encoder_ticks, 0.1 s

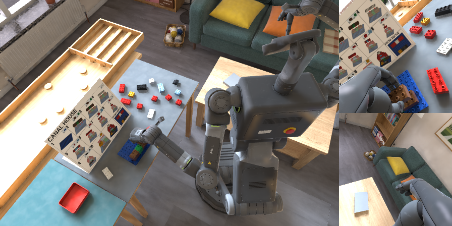R joints 100 47 -65 114 -106 101 -119, 452 -182 422, 0 0 -100, 100 0 0, 96, tips 15 -12 123, 21 106 124, 4 106 125, -13 107 122, -28 104 102. L joints -45 5 72 124 43 -68 6, 39 585 75, 0 0 -100, -57 -82 0, 26, tips 15 -27 124, 24 -67 125, 7 -67 125, -10 -43 56, -22 -42 51. Torso joints 314. Base. Camera -509 416 1207, 53 1 -85, -5 -100 -4
3188,2582,1309,3342,842,3192,696,96,15,-12,123,21,106,124,4,106,125,-13,107,122,-28,104,102,1539,2109,2873,3459,2539,1273,2120,26,15,-27,124,24,-67,125,7,-67,125,-10,-43,56,-22,-42,51,314,0,0,2048

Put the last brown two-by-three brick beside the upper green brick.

3188,2582,1309,3342,842,3192,696,96,15,-12,123,21,106,124,4,106,125,-13,107,122,-28,104,102,1543,2101,2865,3454,2533,1284,2114,11,18,-56,113,22,-52,120,6,-52,118,-10,-43,56,-21,-41,52,314,0,0,2048
